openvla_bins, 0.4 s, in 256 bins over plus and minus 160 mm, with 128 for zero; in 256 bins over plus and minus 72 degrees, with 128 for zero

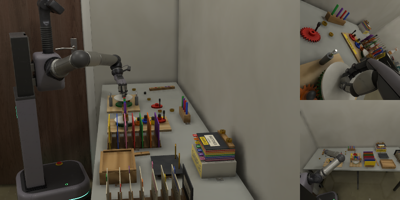R -148 -29 2015, 1 95 30, 37 27 -89, 10, tips 13 26 105, 21 47 106, 6 50 106, -8 36 47. Base. Camera 655, -1 -95 -30

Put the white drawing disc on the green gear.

130 131 129 128 128 128 0 129 128 128 128 128 128 128 128 128 128 128 128 128 128 128
